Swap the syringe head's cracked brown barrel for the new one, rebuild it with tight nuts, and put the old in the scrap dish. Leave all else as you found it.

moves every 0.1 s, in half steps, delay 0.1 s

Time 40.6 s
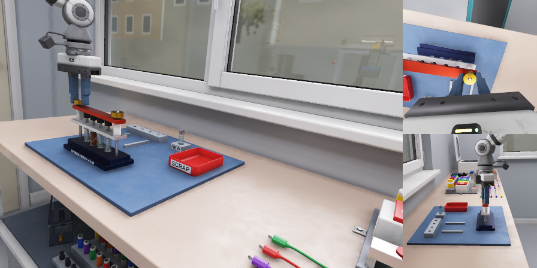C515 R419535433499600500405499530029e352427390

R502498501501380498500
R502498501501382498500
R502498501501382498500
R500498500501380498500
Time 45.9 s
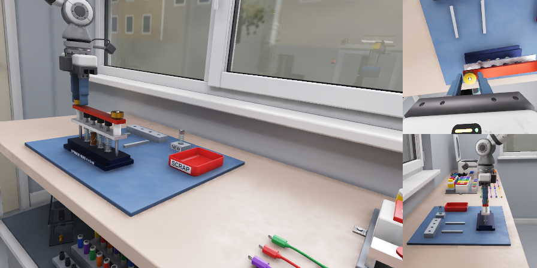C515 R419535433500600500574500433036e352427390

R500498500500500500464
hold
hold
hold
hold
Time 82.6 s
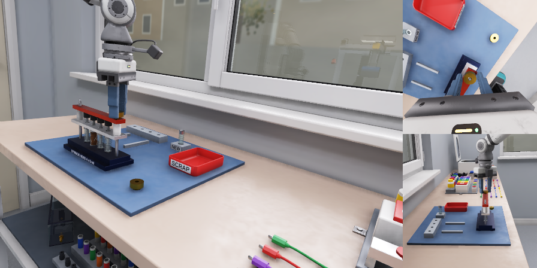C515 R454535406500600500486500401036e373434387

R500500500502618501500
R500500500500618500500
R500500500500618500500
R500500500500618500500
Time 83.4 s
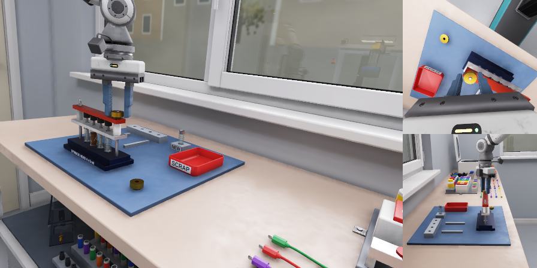C515 R454535406500600500402500519036e373434387

R500498500500618500500
R500500500500618500500
R500500500502620501500
R500500500502620501500
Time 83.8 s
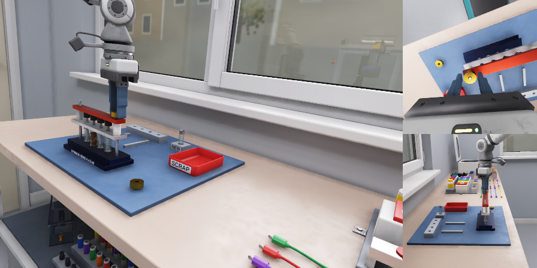C515 R454535406500600500446501584036e373434387

R500500500502620501500
R500500500502618501500
R500500500502618501500
R500500500502620501500
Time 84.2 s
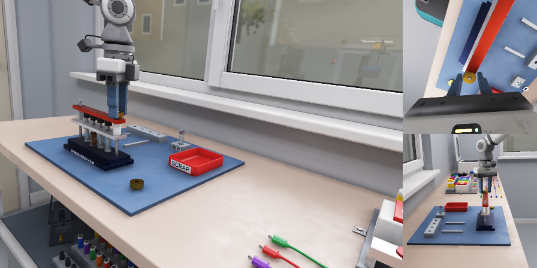C515 R454535406500600500525500597036e373434387

R500500500500620500500
R500500500500620500500
R500500500502618501500
R498500499502618501500
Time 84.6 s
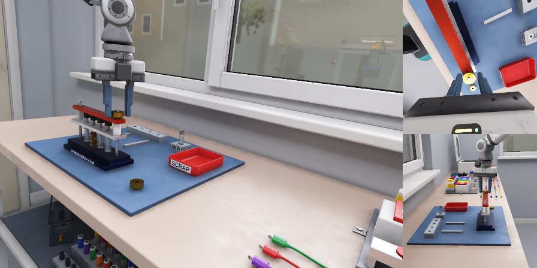C515 R454535406500600500588500547036e373434387

R498500499502618501500
R500498500500620500500
R500498500500620500500
R500500500502620501500
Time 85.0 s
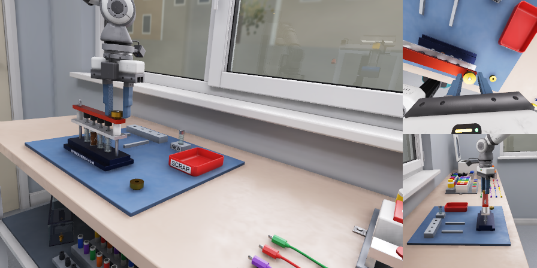C515 R454535406500600500595500468036e373434387

R500500500502618501500
R500500500500594500500
R500500500500550500500
R500500500500516500500
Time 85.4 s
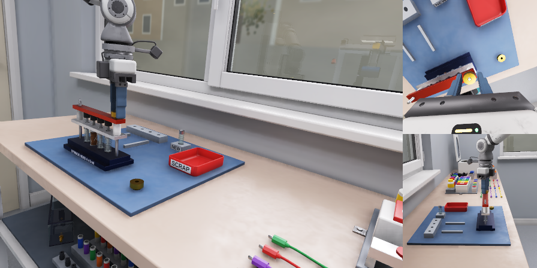C515 R454535406500600500550500414036e373434387

hold
R500500500500500500464
hold
hold
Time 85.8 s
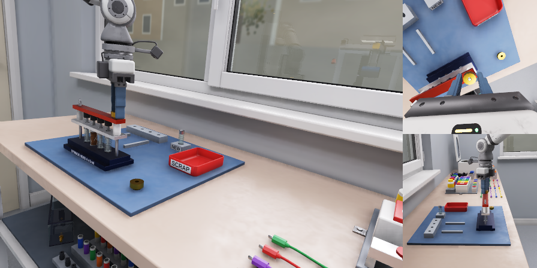C515 R454535406500600500548500412033e373434387

hold
hold
hold
R500498500500474500500
R500498500500432500500
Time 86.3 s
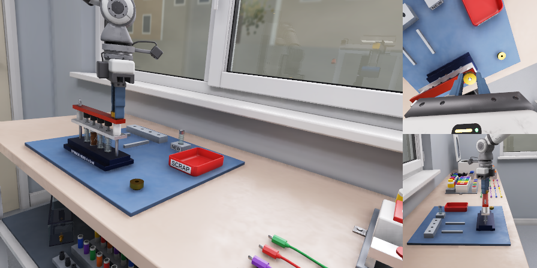C515 R454535406500600500549500413028e373434387

R500498500498396499500
R500498500498384499500
R501498498498380499500
R501498498498380499500
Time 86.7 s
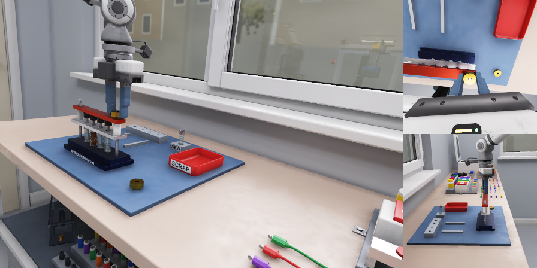C515 R454535406500600500593500464028e373434387

R501498498499380497500
R503498499499382497500
R503498499499382497500
R503498499499380497500
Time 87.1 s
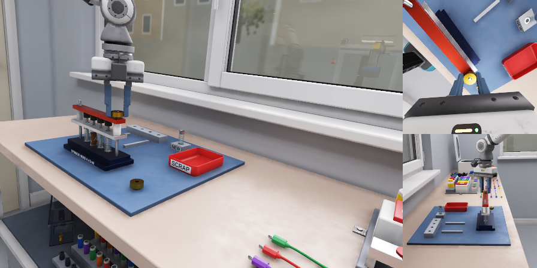C515 R453535406499600500590500543028e373434387

R503498499499380497500
R503498499499380497500
R504498500499380497500
R504498500499380497500
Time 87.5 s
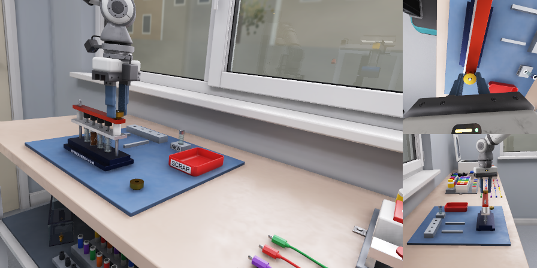C515 R453535406499600500529500596028e373434387

R504498500499382497500
R504498500499382497500
R504498502501380498500
R504498502501380498500
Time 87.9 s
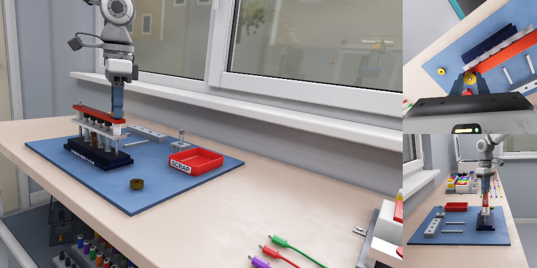C515 R453535406500600500450500587028e373434387

R504498502499380497500
R504498502499382497500
R504498502499382497500
R502498501500380500500
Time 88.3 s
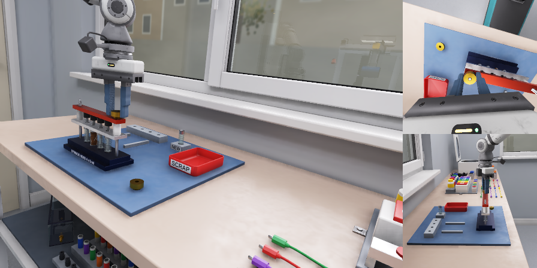C515 R453535406500600500403500523028e373434387

R502498501500380500500
R502498501499380497500
R502498501499382497500
R502498501499380497500
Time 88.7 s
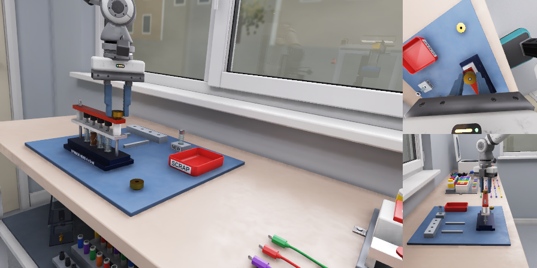C515 R454535406500600500417500444028e373434387

R502498501501380498500
R502498501501380498500
R502498501501406498500
R502498501501450498500
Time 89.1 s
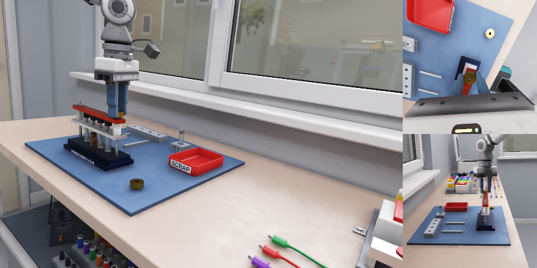C515 R454535406500600500483500401028e373434387

hold
R500500500501498498500
hold
hold
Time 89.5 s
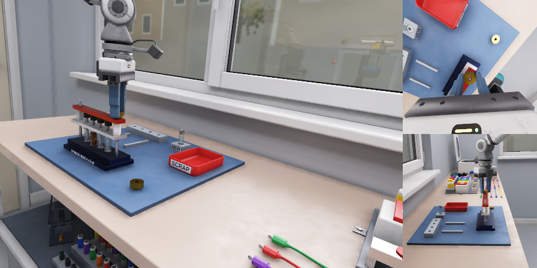C515 R454535406500600500497500400028e373434387

R500500500500502500510
R500500500500502500508
hold
hold
R500498500500506500500
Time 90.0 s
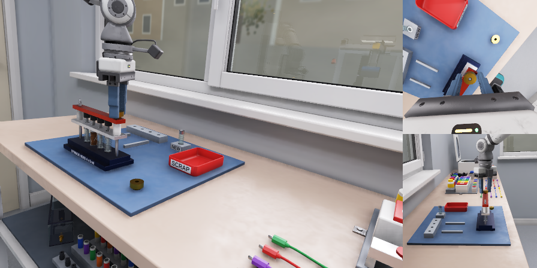C515 R454535406500600500496500400036e373434387

R500498500500544500500
R500500500500588500500
R500500500502614501500
R500500500502618501500
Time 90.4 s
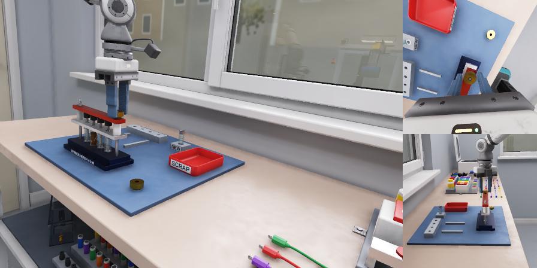C515 R454535406500600500468500405036e373434387

R500500500502618501500
R500500500500620500500
R500500500500620500500
R500498500500620500500
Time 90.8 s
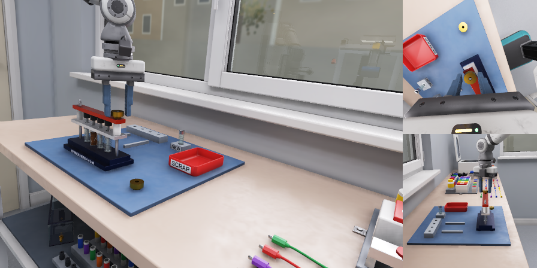C515 R454535406500600500409500459036e373434387

R500500500502618501500
R500500500502618501500
R500500500502618501500
R500500500502620501500
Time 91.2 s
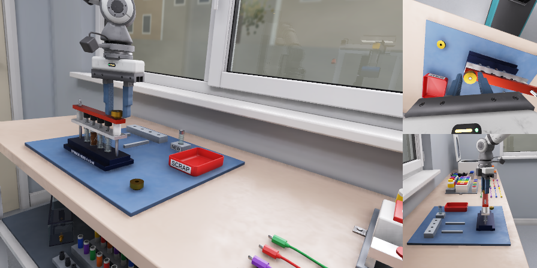C515 R454535406500600500408500538036e373434387

R500500500502620501500
R500500500501620503500
R500498500499618502500
R500498500500618500500
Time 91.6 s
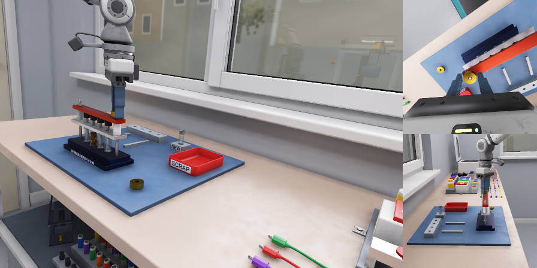C515 R454535406500600500465500594036e373434387

R498500499500618500500
R498500499502620501500
R500500500502620501500
R500500500502620501500
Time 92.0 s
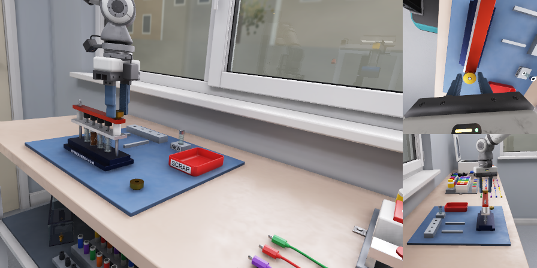C515 R454535406500600500545500590036e373434387

R500500500500618500500
R500500500500618500500
R500500500500618500500
R500498500502620501500
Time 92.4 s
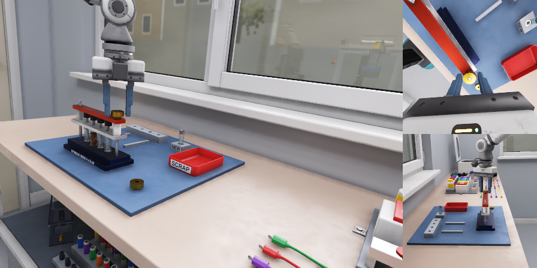C515 R454535406500600500596500529036e373434387

R500500500502620501500
R500500500500620500500
R500500500500618500500
R500498500500612500500
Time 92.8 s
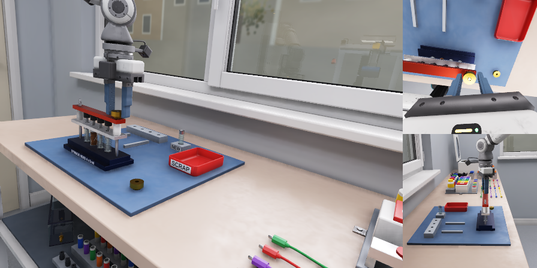C515 R454535406500600500586500449036e373434387

R500498500500574500500
R500500500500532500500
R500500500
R500500500500500500464
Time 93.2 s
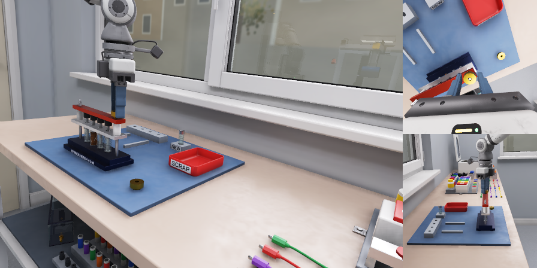C515 R454534406500600500548500412036e373434387

hold
R500500500
hold
R500500500500492500500
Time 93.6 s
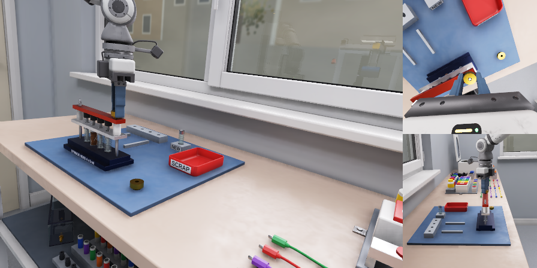C515 R454535406500600500548500412028e373434387

R500500500500454500500
R500500500500412500500
R501500498500386500500
R501500498501382498500
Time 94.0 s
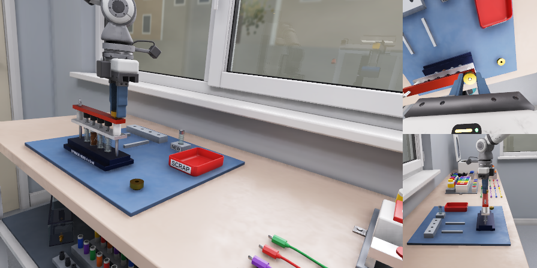C515 R454535406500600500571500430028e373434387

R501500498499380497500
R501500498498380499500
R501500498498380499500
R502500496499382497500
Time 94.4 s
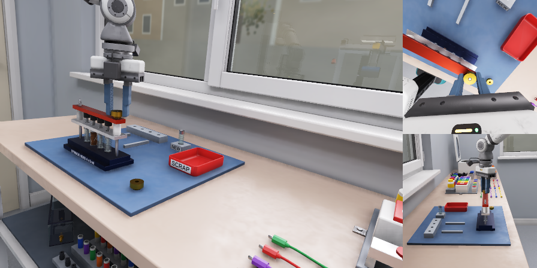C515 R453534406500600500600500504028e373434387

R504500497499382497500
R504500497499380497500
R504500497499380497500
R505500498499380497500
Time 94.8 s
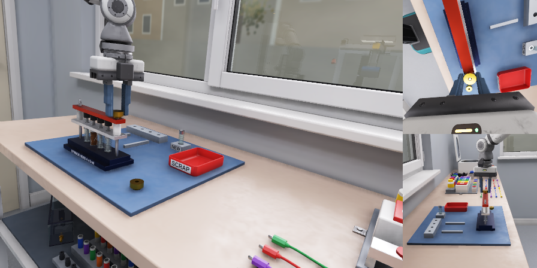C515 R453534406499600500565500576028e373434387

R504500500499382497500
R504500500499380497500
R504500500500380496500
R504500500500380496500
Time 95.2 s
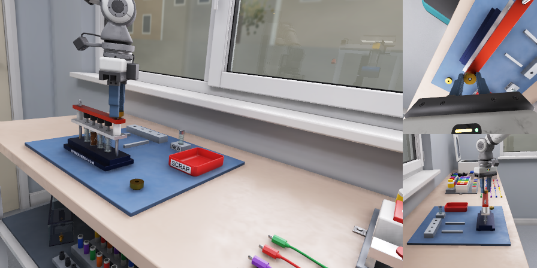C515 R453534406499600500489500599028e373434387

R504500500499382497500
R504500502498382499500
R504500502499380497500
R504500502499380497500
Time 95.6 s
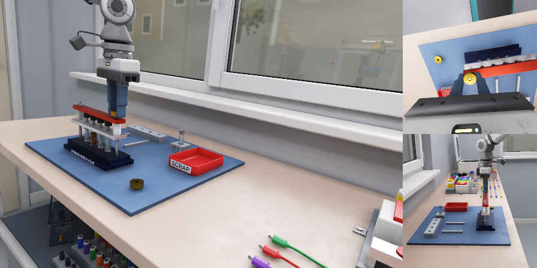C515 R453534406499600500420500560028e373434387

R504500502499380497500
R503500504499380497500
R503498504499380497500
R501498503499382497500
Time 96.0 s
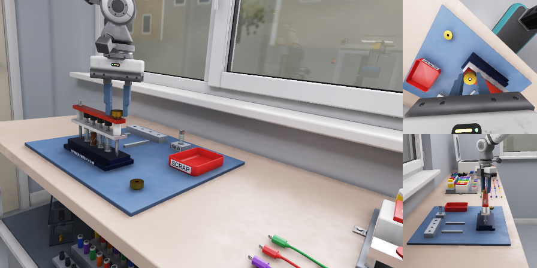C515 R454534406499600500402499482028e373434387

R501498503499382497500
R501496503501380498500
R501496503501380498500
R499496502501388498500
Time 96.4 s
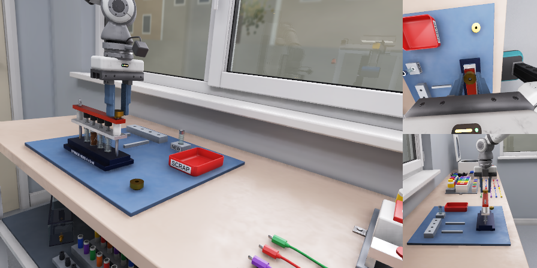C515 R454534406500600500446499416028e373434387

R499496502501426498500
hold
hold
hold
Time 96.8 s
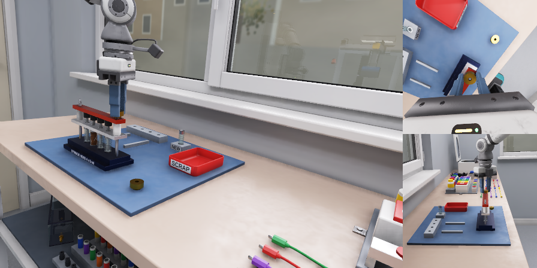C515 R454534406500600500496500400028e373434387

R500500500500500500500
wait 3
R500500500500500500510
R500500500500500500508
hold
hold
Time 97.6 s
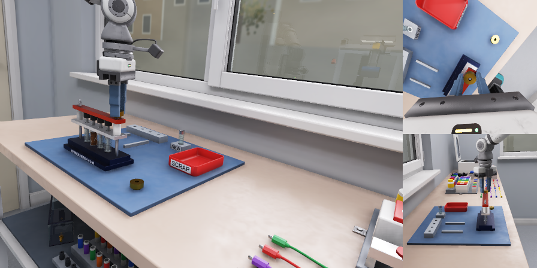C515 R454534406500600500496500400032e373434387

R498498499500518500500
R500496500500558500500
R500496500503596499500
R500498500503616499500
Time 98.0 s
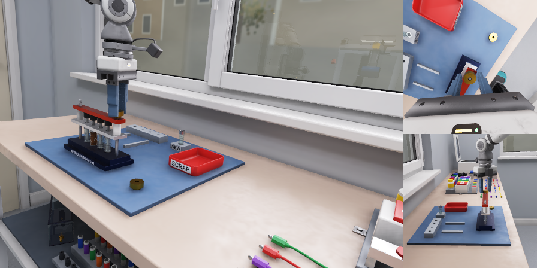C515 R454534406500600500480500402036e372434387

R500500500502620501500
R500500500499620502500
R500500500499618502500
R500500500500618500500
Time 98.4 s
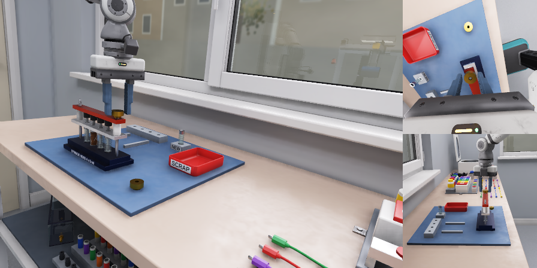C515 R454534406500600500416500446036e372434387

R500500500502620501500
R500500500502620501500
R500500500502620501500
R500500500500618500500
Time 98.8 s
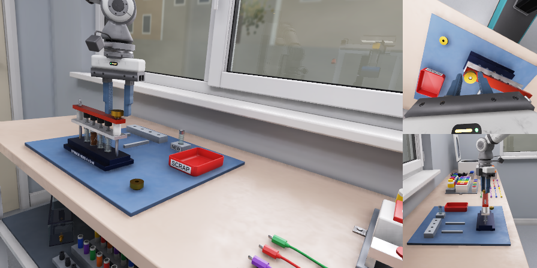C515 R454534406500600500403500525036e372434387

R500500500500618500500
R500500500502618501500
R498500499502620501500
R498500499502620501500
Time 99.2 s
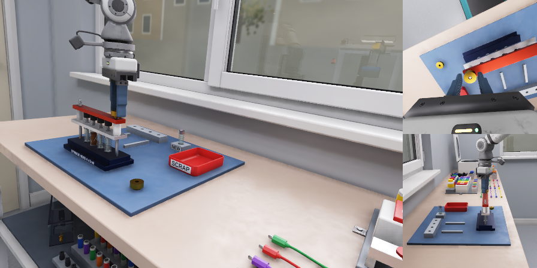C515 R454534406500600500452500588036e372434387

R500500500500618500500
R500500500500618500500
R500500500502620501500
R500500500502620501500
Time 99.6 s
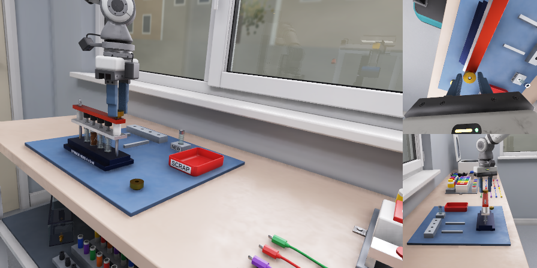C515 R454534406500600500531500595036e372433387

R500500500502620501500
R500500500502618501500
R500500500502618501500
R500500500500618500500
